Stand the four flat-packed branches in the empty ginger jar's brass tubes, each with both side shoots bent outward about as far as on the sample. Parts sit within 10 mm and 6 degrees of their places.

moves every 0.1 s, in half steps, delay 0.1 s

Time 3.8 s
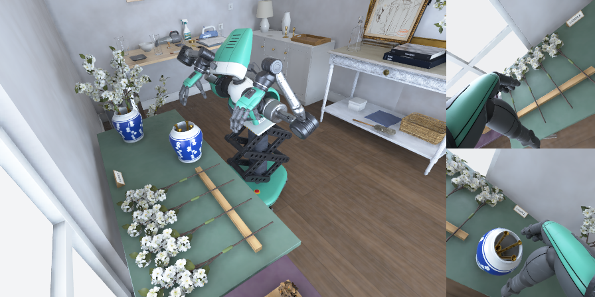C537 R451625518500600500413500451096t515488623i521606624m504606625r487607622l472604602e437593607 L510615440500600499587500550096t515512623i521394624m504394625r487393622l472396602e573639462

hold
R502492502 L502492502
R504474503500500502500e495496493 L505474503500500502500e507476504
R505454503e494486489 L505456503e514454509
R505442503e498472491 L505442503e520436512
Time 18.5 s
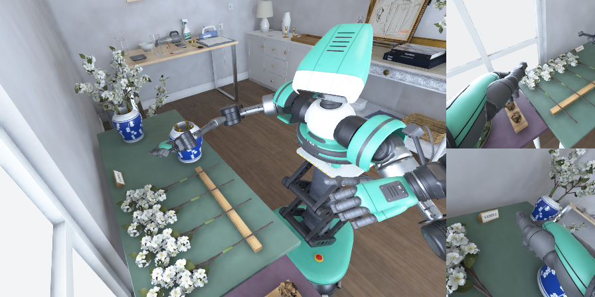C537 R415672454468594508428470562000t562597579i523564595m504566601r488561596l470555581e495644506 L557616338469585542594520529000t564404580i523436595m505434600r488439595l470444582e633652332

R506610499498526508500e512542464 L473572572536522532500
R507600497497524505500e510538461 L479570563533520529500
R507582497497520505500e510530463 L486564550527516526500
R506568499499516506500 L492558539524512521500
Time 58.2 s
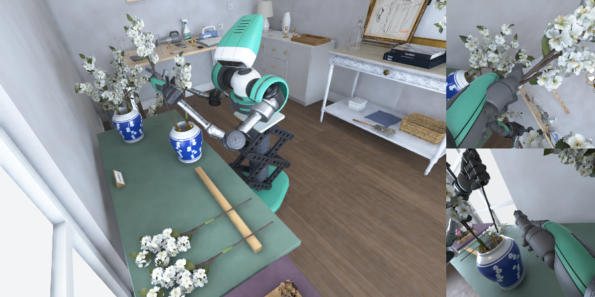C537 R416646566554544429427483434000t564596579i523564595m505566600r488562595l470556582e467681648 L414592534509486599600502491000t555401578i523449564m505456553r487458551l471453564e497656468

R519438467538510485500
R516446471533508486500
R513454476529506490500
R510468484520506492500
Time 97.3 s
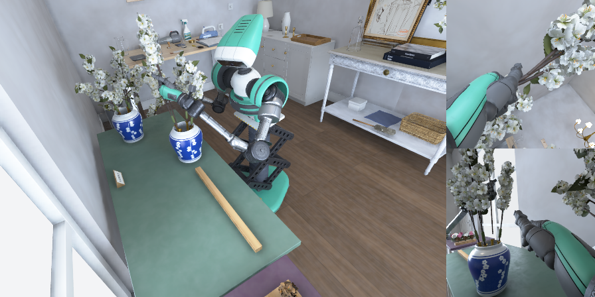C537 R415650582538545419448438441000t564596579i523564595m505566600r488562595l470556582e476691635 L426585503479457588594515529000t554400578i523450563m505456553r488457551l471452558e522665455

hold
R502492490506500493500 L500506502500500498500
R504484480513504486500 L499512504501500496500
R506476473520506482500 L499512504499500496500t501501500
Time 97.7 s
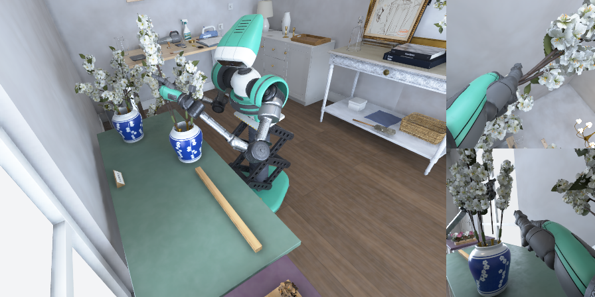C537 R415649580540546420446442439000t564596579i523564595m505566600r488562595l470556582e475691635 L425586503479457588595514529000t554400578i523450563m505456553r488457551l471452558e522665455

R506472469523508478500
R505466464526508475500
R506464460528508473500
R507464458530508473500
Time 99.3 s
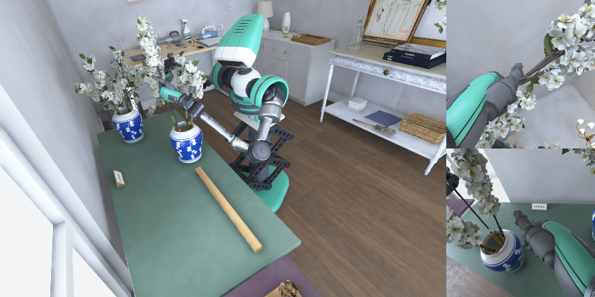C537 R419631558557560444423516439000t564596579i523564595m505566600r488562595l470556582e446652657 L425587503478458588595512529000t555400578i523450563m505456553r488457551l471452558e523665454

L500504500502500500500
L502516502504500499500
L501524504504500499500
L503522505
L502520502
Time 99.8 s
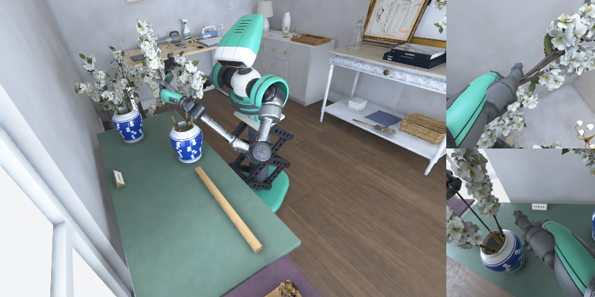C537 R419631558557560444423516439000t564596579i523564595m505566600r488562595l470556582e446652657 L425590503478456587595511530000t555400578i523450563m505456553r488457551l471452558e524667456

L502520502
L501526504
L502536509t502501501
L504548509t505502501
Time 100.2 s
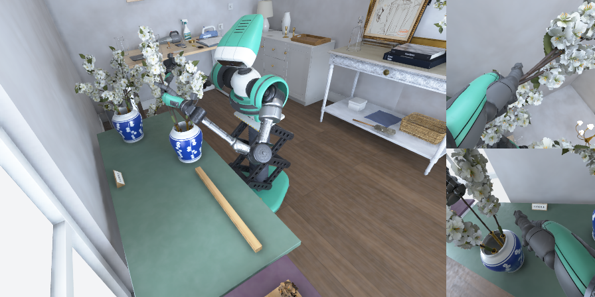C537 R419631558557560444423516439000t564596579i523564595m505566600r488562595l470556582e446652657 L425595504478455587595511530000t556400578i523450563m505456553r488457551l471452558e525671458

L506558511t507503502
L505562513t507504502
L503564513
L503564513t503502501
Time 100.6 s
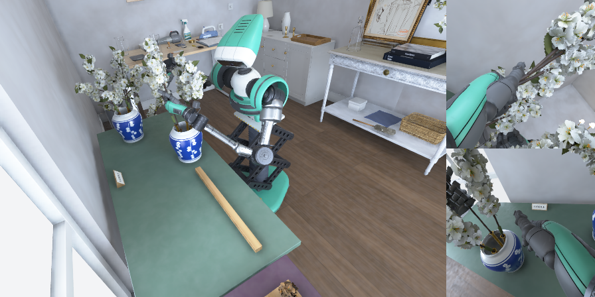C537 R419631558557560444423516439000t564596579i523564595m505566600r488562595l470556582e446652657 L426606506478455587595511530000t561402579i523450563m505456553r488457551l471452558e529680465

L504564511500500502500
L504564511
L504566511
L504562511
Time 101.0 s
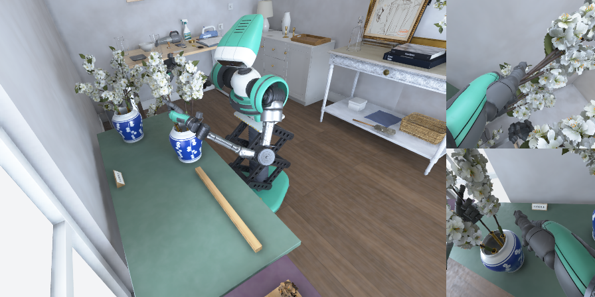C537 R419631558557560444423516439000t564596579i523564595m505566600r488562595l470556582e446652657 L427620509478455586595511530000t564404579i523450563m505456553r488458551l471452558e533688476

L504558511500500500500
L502542509
L501520504
hold
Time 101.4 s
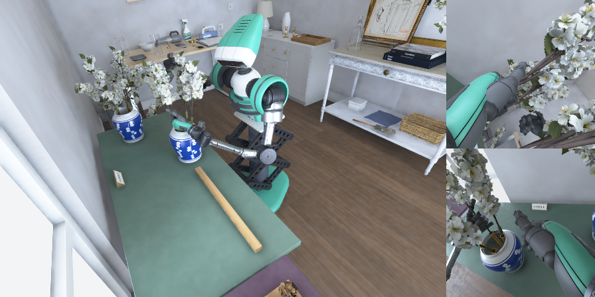C537 R419631558557560444423516439000t564596579i523564595m505566600r488562595l470556582e446652657 L427631511478454586595511530000t564404579i523450563m505456553r488458551l471452558e537693484

hold
Lm500500499
Li500502508m500502513r500502510l500501507
Li499489530m500492539r500494535l500495522
L502498500i500472540m500463556r499471549l498480531
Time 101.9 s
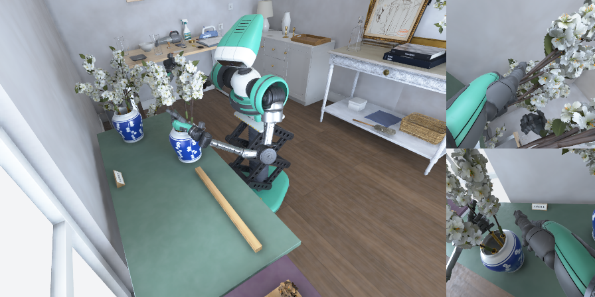C537 R419631558557560444423516439000t564596579i523564595m505566600r488562595l470556582e446652657 L427632511478455586595511530000t564404579i523450564m505457554r488458553l471453559e537693485

Li500472531m499459545r499463543l498482523
Lm498471519r500469522
Li501490503m501486504r499486506l499493503
Lm500494501r500494501l499495502
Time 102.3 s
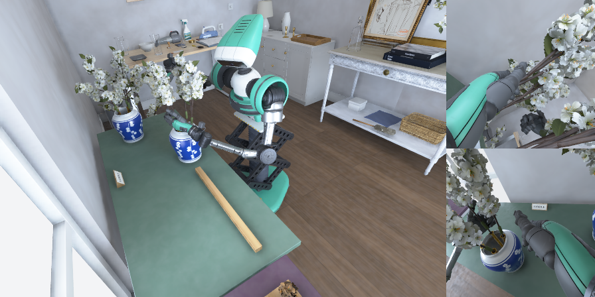C537 R419631558557560444423516439000t564596579i523564595m505566600r488562595l470556582e446652657 L428632511478455586595511530000t564404580i523425603m505422610r487427604l469436589e537693485

Lt501501500
R501498504 L500502498i500508496m500509495r500508496l501507496
R499498526497496504500 L502510478i499513493m500514492r500514492l502511493
R495496552494494507500 L505522454i499513493m500514492r500513492l502510493
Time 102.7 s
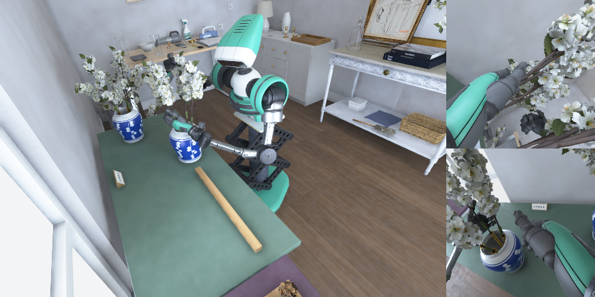C537 R419631559557560444423516439000t564596579i523564595m505566600r488562595l470556582e446652657 L428632511478455587595511530000t564404580i523421604m505418610r487423605l468433590e537693485

R494492576493492513500 L506534432i500503498m500503498r500503498l500502498
R496490587490490518500 L511536418t499499500i500502498m500503498r500502498l500502498
R498490589487488522500 L524530405t497498500i500502498m500503498r500502498
R499488584487488526500 L537520401496500499500t495498499m500503498r500503498
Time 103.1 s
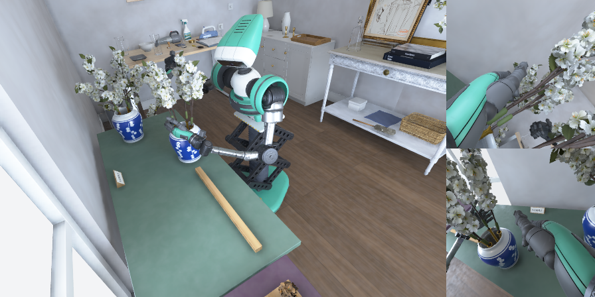C537 R418630572555562443425506434000t564596579i523564595m505566600r488562595l470556582e451662655 L429638499478455587595511530000t565405580i523432598m505430603r487434598l470442584e539693485

R501488564489490524500 L544500413482502498500t495498499i500502498m500503498r500502498l500502498e530476443
R502490539489492522500 L548484434466504495500t502501500i500502499m500501499r500502499l500501499
R503492515492494519500 L546474454455506493500
R504492501493496515500 L541472468449506491500
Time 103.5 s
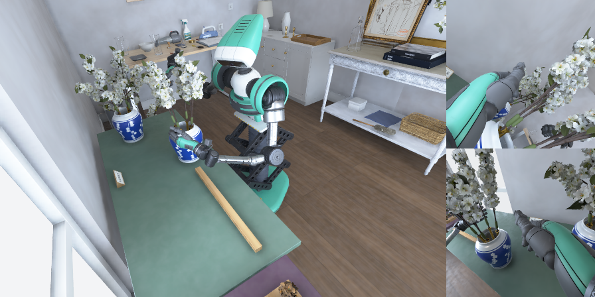C537 R417628585548565441430488430000t564596579i523564595m505566600r488562595l470556582e454669652 L437639481478466591595512527000t560403579i522435595m505434600r487438595l470444581e545689474

R503496496496498509500 L536470473446506493500
R500498498 L535472477446506493500
L537472477446506493500
L537470477448506493500
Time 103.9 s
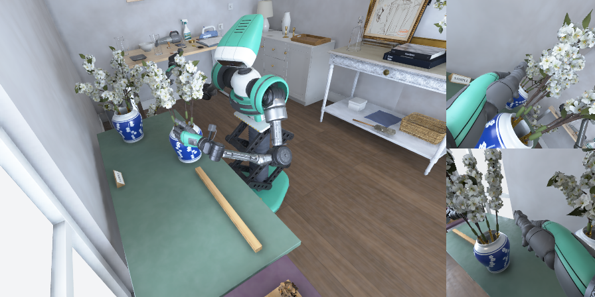C537 R418627585544566439432480429000t564596579i523564595m505566600r488562595l470556582e455671651 L445635475481502598597515518000t564404579i522436595m505434600r487439595l470444581e549677459

L537470477448506493500
L537470479447506491500
L535472479447506491500
L535472481448506493500
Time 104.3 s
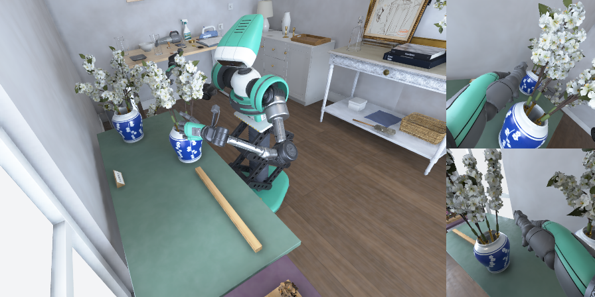C537 R417627585544566439432481429000t564596579i523564595m505566600r488562595l470556582e455671651 L453631470486539591599514509000t564404579i522436595m505434600r487439595l470444581e551664449

L532476482454506495500
L529478486458504493500
L523482488464504495500
L518484490472504496500
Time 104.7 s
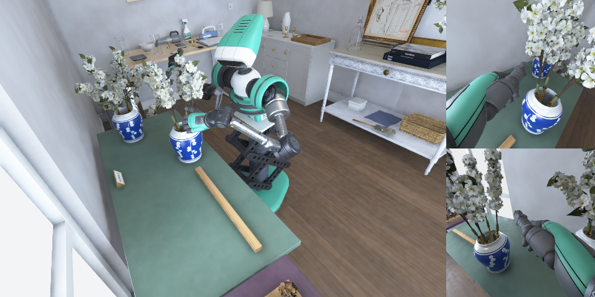C537 R417627585544566439432481429000t564596579i523564595m505566600r488562595l470556582e455671651 L460627466492567574599511501000t564404579i522436595m505434600r487439595l470444581e552652443

L511492494484502497500
L505496497494500499500
L500500500
hold
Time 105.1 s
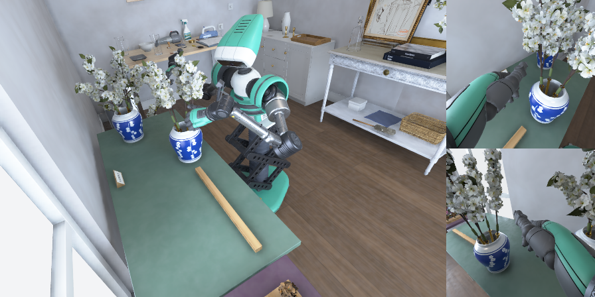C537 R417627585544566439432481429000t564596579i523564595m505566600r488562595l470556582e455671651 L463625464494577564600509499000t564404579i522436595m505434600r487439595l470444581e551648441

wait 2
R502496500 L502496500
R502488500e502488502 L502488502e502490500
R502478500e504478503 L502476502e501480504
R502468502e506466501 L504466503500500502500e501468506
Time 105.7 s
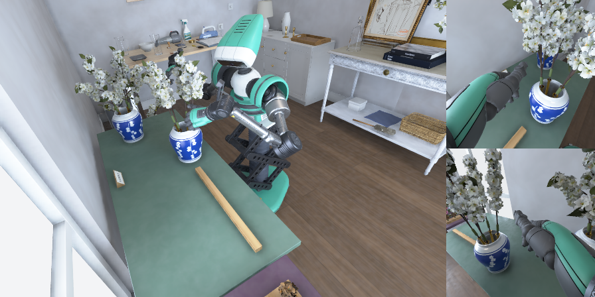C537 R418626585544566439432481429000t564596579i523564595m505566600r488562595l470556582e455670651 L463624464494576564600509499000t564404579i522436595m505434600r487439595l470444581e551647441

R504460503500500502500e508458502 L504460501e498462508
R502450500e505450503 L502452500e496456509
R500444500e501444504 L500444500e492450509
R500448500e501446504 L500446500e494450507
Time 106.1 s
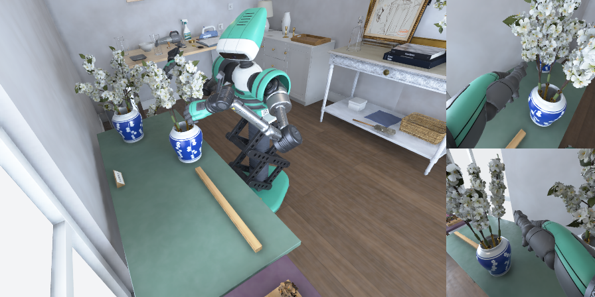C537 R418618585544566439432480429000t564596579i523564595m505566600r488562595l470556582e455661652 L464616465493576564600510499000t564404579i522436595m505434600r487439595l470444581e551640443

R500456500e506454501 L500456502e498456508
R500458500e506454501 L500458500e498456508
R500458500e508454502 L500460500e500456508
R500458500e508454502 L500458500e500454508
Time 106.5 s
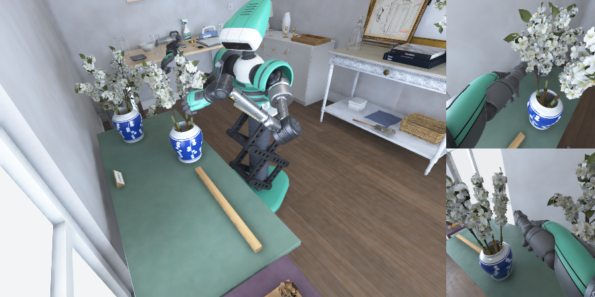C537 R418608585544566439432480429000t564596579i523564595m505566600r488562595l470556582e456651652 L464605465494576564600509499000t564404579i522436595m505434600r487439595l470444581e550630444

R500456500e506452501 L500456500e500454508
R500454500e505450503 L500454500e498452508
R500456500e506452501 L500458500e500454508
R500456500e506452501 L500456500e501454506
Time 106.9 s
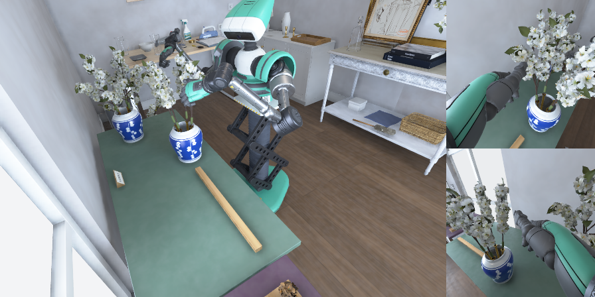C537 R418598585544567439432480429000t564596579i523564595m505566600r488562595l470556582e457641653 L464596465494576564600509499000t564404579i522436595m505434600r487439595l470444581e550621446

R500456500e504452501 L500454500e499452506
R500454500e504452503 L498454500e497454505
R500458500e504454501 L498458500e499456506
R498458500e504454501 L498458500e499456506
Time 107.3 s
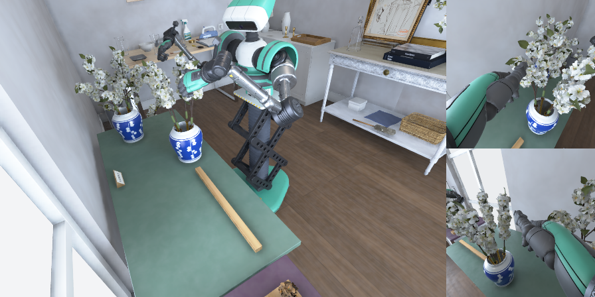C537 R418589585544566439432480429000t564596579i523564595m505566600r488562595l470556582e458631653 L464587465494576564600509499000t564404579i522436595m505434600r487439595l470444581e550611447

R498458500e504454501 L500458500e499456506
R500458500e504454501 L500458500e499456506
R500458500500500498500e504454501 L500458500e499456506
R500458500e502454500 L500458500e499454506
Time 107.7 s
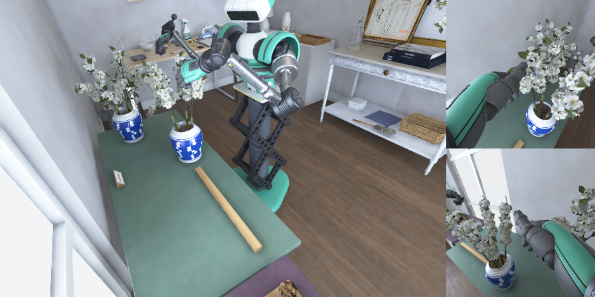C537 R418581585544567439432480429000t564596579i523564595m505566600r488562595l470556582e459621653 L463578465494576564600509499000t564404579i522436595m505434600r487439595l470444581e549602448

R500456500e502454500 L500458500e499456504
R500458500e502456500 L500460500e497458504
R498460500e502456500 L500460500e495458505
R498464500e504460499 L498464500e497460505
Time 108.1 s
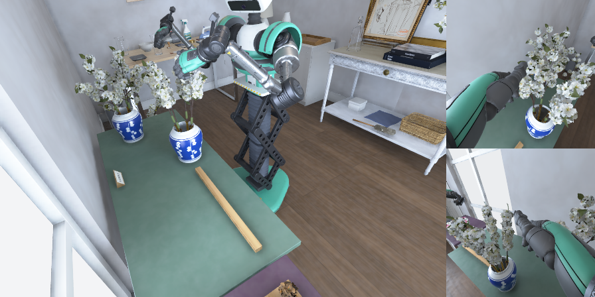C537 R418572585544566439432481429000t564596579i523564595m505566600r488562595l470556582e459612653 L463570464494576564600509499000t564404579i522436595m505434600r487439595l470444581e549594449

R500472498e509464498 L498470500e501464504
R500482498e506476499 L500482500e501476504
hold
L500500500500500498500
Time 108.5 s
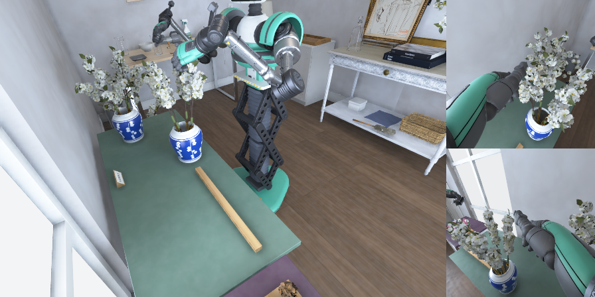C537 R418566585544566439432481429000t564596579i523564595m505566600r488562595l470556582e460605653 L463564464494576564600510499000t564404579i522436595m505434600r487439595l470444581e549587450

hold
hold
hold
hold
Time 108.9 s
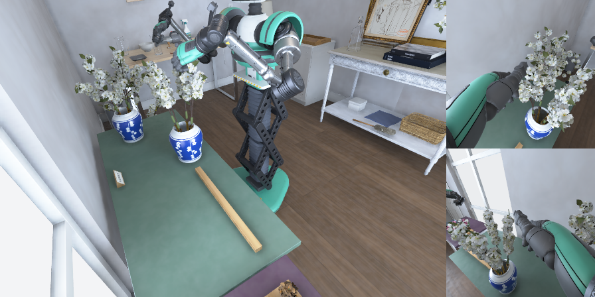C537 R417566585544566439432481429000t564596579i523564595m505566600r488562595l470556582e460605653 L463564464494576564600509499000t564404579i522436595m505434600r487439595l470444581e549587450

Rt507492505i499502508m500501502
Rt513471519i499511523m500507510r500495497l501498499
Rt502439537i500531529m501521520r501487489l502493495
Rt468416541i502537520m501532521r502481479l506486488
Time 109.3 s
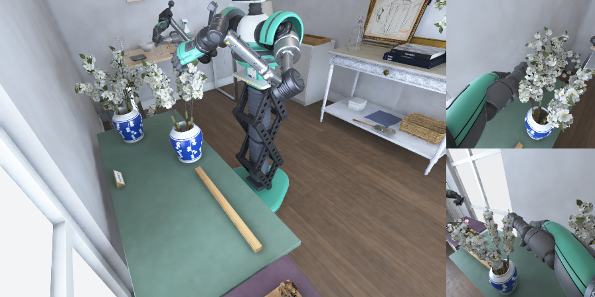C537 R418566585544566439432481429000t573581590i522571612m505570607r488559593l471555582e460605653 L463564464494576564600509499000t564404579i522436595m505434600r487439595l470444581e549587450

Rt441417526i502528506m501532514r502484478l506485483
Rt447445509i501512499m501520505r501492485l506490484
Rt472479500i500503499m501509501r501498493l505497491
Rt492491497r501499495l503500495
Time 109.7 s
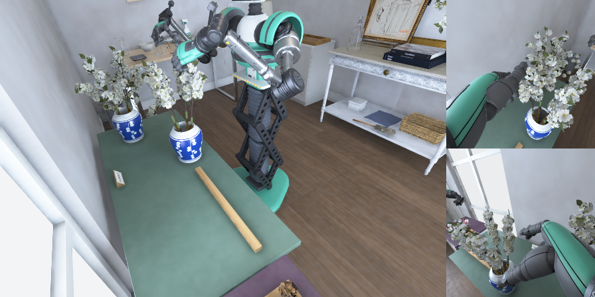C537 R418566585544566439432481429096t521493625i524603625m506604625r489541570l476539563e460605653 L463564464494576564600509499000t564404579i522436595m505434600r487439595l470444581e549587450

Rt496496499l502500497
Rm500501500r500499497 Lt504504503i500499505m500499501
Lt512523516i500491520m500496507r501503498l500501500
Lt505554534i500473529m501482519r501509492l502504497
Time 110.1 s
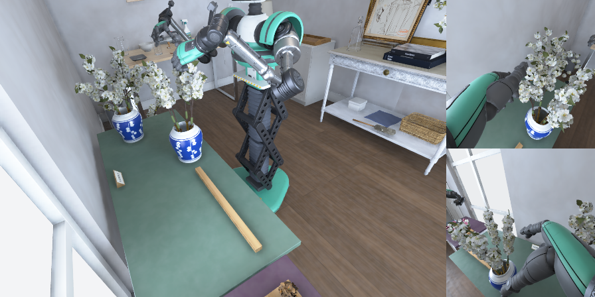C537 R418566585544566439432481429096t515488623i524605624m507606625r490540566l479539560e460605653 L463564464494576564600509499000t566406581i522435598m505433601r487439595l470444581e549587450

Lt476581542i501463522m501468522r502518480l505512490
Lt442587529i501469509m502466516r502519478l507515483
Lt445561512r502512484l507512485
Lt468526501r501503491l506505488
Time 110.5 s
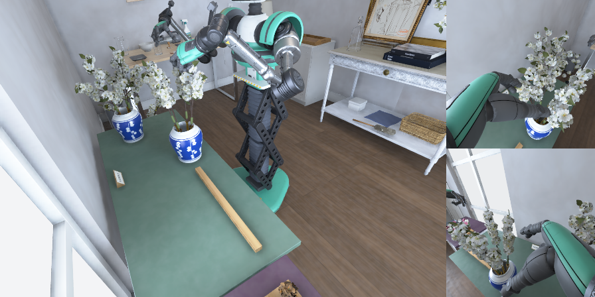C537 R418566585544566439432481429096t515488623i524605624m507606625r490540566l478539560e460605653 L463564464494576564600509499079t538493626i523396625m506400625r489458575l475458569e549587450

Lt492512497i500499500m500496500r500501494
Lt496504499r500500495l502500496
Lt496504499l501500498
R499502496498502498500t500506501i500496501m500496500 L497502495498498498500t496495501i500506501m500505500
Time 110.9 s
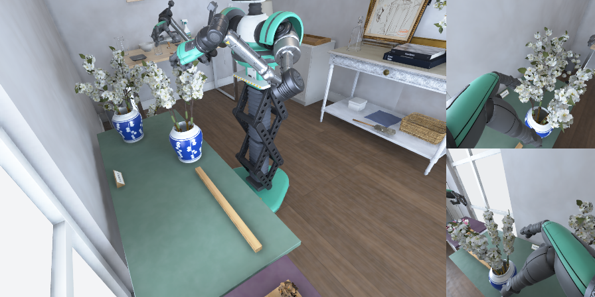C537 R418566585544566439432481429096t515488623i524605624m507606625r490540566l478539560e460605653 L463564464494576564600509499096t518511623i523394624m506394625r490460567l479461560e549587450

R494512480498506489500t500511502i500490501m500491500 L481508484498494489500t498489501i500512501m500511500
R487524463496514479500t500515502i500488501m500488500 L461516472496488479500t499487501i500512500m500513500
R480536447494520470500t500511501m500488500 L437524469496482471500t500489500m500513500
R477544434493526466500t500507500i500493499m500490500 L418530471495478464500i501501499m500506500
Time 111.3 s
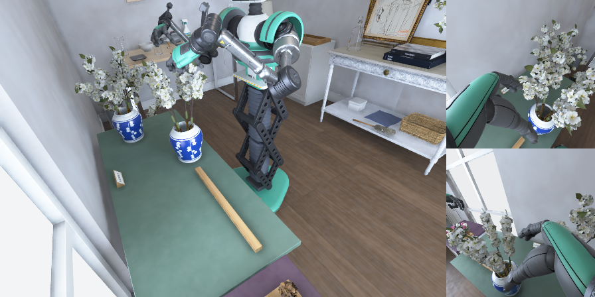C537 R416569580546561435426486434081t515499625i523594626m507596625r490540566l478539560e461606653 L458566460498578563600499504081t515502624i523407626m506405625r490460566l479461559e545584450

R475550425492530462500i500497500m500495500 L399532483492474460500i501504500m500505500
R476554419492532458500t500501498i500497500m500497500 L385530501491472455500t500499498
R476556417491532455500t500498500i500498500m500497500 L383528525491470455500t500502500i500506500m500504500r500500499
R476554419490532457500t500497500i500501500m500499500 L393526545490472457500i500501500m500501500r500500499
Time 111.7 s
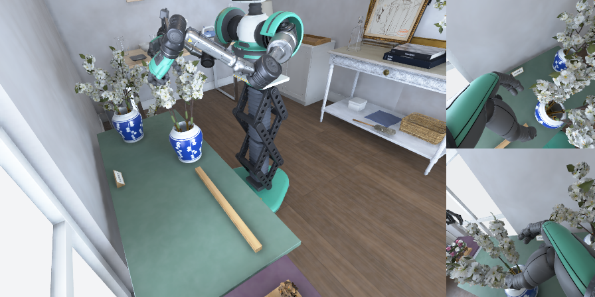C537 R411579563547544423413506451070t515504625i523589626m507589625r490540566l478539560e464611650 L438573458511578561593470522070t515496624i524411625m506411625r490460566l479461559e527574454

R478550428492530460500t500501500i500501500 L417526558491476463500t500499500r500500501
R482542437493526466500t500507500i500499500m500498500r500500498l500500498 L446528562493482472500r500500501
R487534446495522473500i500498500r500500497l501500497 L480536555497488485500
R492524460496516479500t500498500i500501500m500501500r500500499l501500500 L505542546
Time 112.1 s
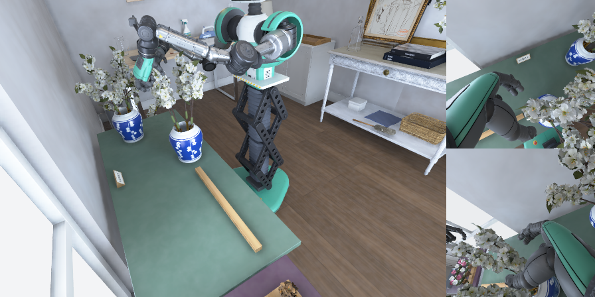C537 R407588549541527413410528467067t515507625i523589626m506587625r490540565l478539559e465615644 L423578469520577560579451537068t515495625i524412625m506412625r490460566l479461559e509564466

R497512477t500497500i501500500m500502500r500500502 L517544534500496502500
Rr500500502l500500502 L519534528498490502500
R500500500500502500500i500499500 L525516519497478504500
L529502516495466505500
